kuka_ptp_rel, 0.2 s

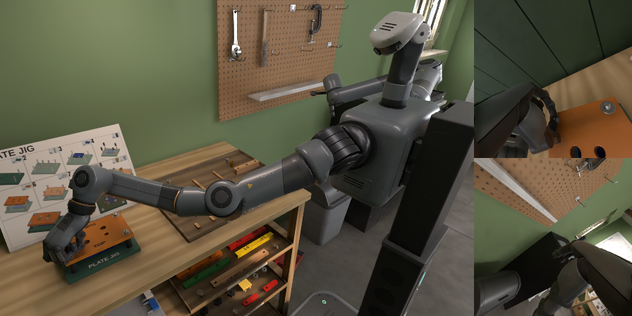R joints 48 105 -60 133 44 -97 105, 474 -470 204, -5 -36 -93, 49 -82 29, 96, tips 17 -13 122, 29 106 123, 6 107 125, -18 107 121. L joints 31 56 2 45 10 -84 79, 470 780 74, -1 1 -100, 28 -96 -1, 1, tips 17 -32 107, 25 -56 109, 6 -44 71, -13 -40 63. Torso joints 690. Base. Camera -226 828 687, 64 -59 -49, -67 -74 1

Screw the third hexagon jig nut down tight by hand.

L: GRIP(0.0)
L: SET_thumb({thumb_x 0.1, thumb_y -2.9, thumb_z -1.3})
L: SET_index({index_x -1.0, index_y 1.9, index_z -0.8})
L: SET_middle({middle_x 0.0, middle_y 0.0, middle_z -1.6})
L: SET_ring({ring_x 0.0, ring_y -1.0, ring_z -1.5})
